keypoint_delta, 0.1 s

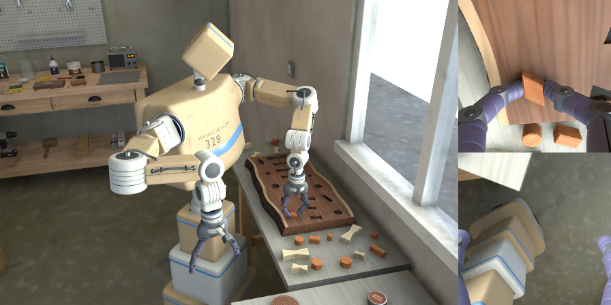R -71 829 962, 0 100 0, -86 0 -50, 126, tips 0 -74 146, 0 74 147. L 213 942 1337, -3 100 -2, 99 3 13, 13, tips 0 14 144, 0 -15 146. Base. Camera 996, -2 45 89, 100 4 0

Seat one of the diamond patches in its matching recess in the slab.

R501500499499501501499500501t500500500i500500500 L500507501487500499513501502t500473484i500541472 B500500500
